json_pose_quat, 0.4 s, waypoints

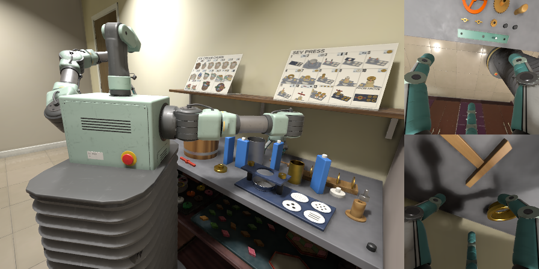R 526 -630 838, 45 5 -89, 35 91 23, 108, tips 0 -62 147, 53 31 147, -54 31 147. L 559 291 1095, 0 0 -100, 0 -100 0, 142, tips 0 82 147, 71 -41 147, -71 -41 147. Base. Camera -539 -323 1213, 95 10 -28, 11 -99 4
{"right": {"position": [0.526, -0.630, 0.838], "rotation": [0.220, 0.202, 0.951, 0.073], "gripper": 0.108, "thumb": [0.000, -0.062, 0.147], "index": [0.053, 0.031, 0.147], "middle": [-0.054, 0.031, 0.147]}, "left": {"position": [0.559, 0.291, 1.095], "rotation": [0.001, -1.000, 0.000, 0.001], "gripper": 0.142, "thumb": [0.000, 0.082, 0.147], "index": [0.071, -0.041, 0.147], "middle": [-0.071, -0.041, 0.147]}, "base": [0.000, 0.000, 0.000]}

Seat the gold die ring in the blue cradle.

{"right": {"position": [0.539, -0.576, 0.820], "rotation": [0.018, 0.266, 0.964, 0.005], "index": [0.054, 0.031, 0.147]}, "left": {"position": [0.560, 0.291, 1.095]}}
